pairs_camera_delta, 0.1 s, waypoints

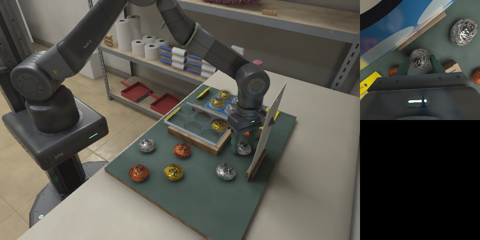R 202 83 746, 3 84 54, -90 26 -35, 55. Base. Camera 573, 3 -77 -64

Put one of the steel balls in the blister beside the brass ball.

position x=-1 y=-4 z=-4 rotation rx=+0.0 ry=-0.3 rz=-0.3 grip=-5 | base forward=+0 left=+0 turn_left=+0.0
